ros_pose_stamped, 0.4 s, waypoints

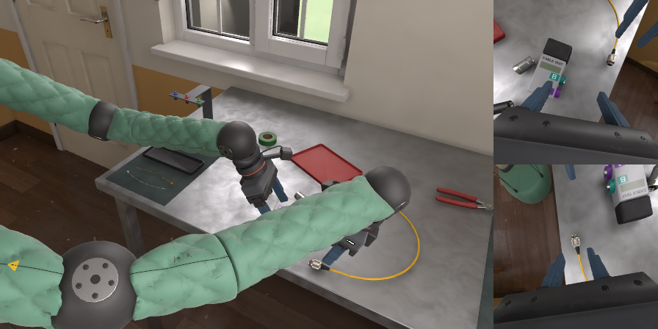R 1000 -110 924, -29 19 -94, 55 84 0, 42. L 912 31 925, 45 -21 -87, -42 -91 0, 85. Camera 732 -643 1578, 12 79 -60, 99 -15 0
right_pose: {position: {x: 1.0000, y: -0.1098, z: 0.9243}, orientation: {x: -0.282, y: -0.944, z: -0.049, w: 0.166}}
right_gripper: {position: 0.0422}
left_pose: {position: {x: 0.9118, y: 0.0314, z: 0.9251}, orientation: {x: 0.944, y: -0.209, z: 0.251, w: 0.054}}
left_gripper: {position: 0.0850}

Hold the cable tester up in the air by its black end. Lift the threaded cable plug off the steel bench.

right_pose: {position: {x: 0.9924, y: -0.1021, z: 0.8901}, orientation: {x: -0.278, y: -0.945, z: -0.048, w: 0.167}}
left_pose: {position: {x: 0.9850, y: 0.0547, z: 0.9144}, orientation: {x: 0.929, y: -0.263, z: 0.250, w: 0.068}}
